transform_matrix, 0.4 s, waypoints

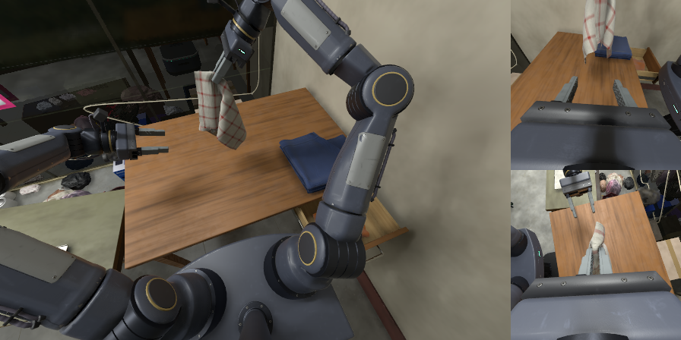R 542 -65 1209, 6 61 -79, 100 -10 0, 11. L 519 147 1040, 9 -92 -39, -100 -10 0, 67. Base. Head -17 57. Camera 40 -20 1504, 51 -16 -84, -30 -96 0
right matrix: 0.078 0.995 0.061 0.542 0.783 -0.099 0.614 -0.065 0.617 0.000 -0.787 1.209; gripper: 0.011
left matrix: 0.037 -0.995 0.087 0.519 -0.388 -0.095 -0.917 0.147 0.921 0.000 -0.390 1.040; gripper: 0.067
base: 0.000 0.000 0.000
head: -0.300 1.001

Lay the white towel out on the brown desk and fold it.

right matrix: -0.010 1.000 -0.010 0.539 0.786 0.015 0.618 -0.066 0.618 -0.002 -0.786 1.210; gripper: 0.006
left matrix: 0.024 -0.998 0.062 0.521 -0.375 -0.067 -0.925 0.143 0.927 -0.001 -0.376 1.044; gripper: 0.070
